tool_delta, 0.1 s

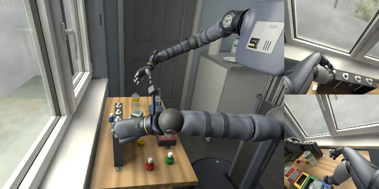R 28 379 948, 16 57 -80, -98 0 -20, 63, tips 15 8 124, 24 85 126, 7 86 125, -10 41 66, -21 39 59. L -76 371 492, -36 57 73, 90 0 44, 1, tips 15 -34 124, 16 -56 126, 6 -44 68, -10 -40 60, -21 -39 54. Camera 556, 2 44 90, 100 -3 0

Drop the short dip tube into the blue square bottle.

R500500500500500500501t500500500i500500500m500500500r500500500l500500500 L525498481500500500499t502487496i502513496m500500498r500499498l500500498
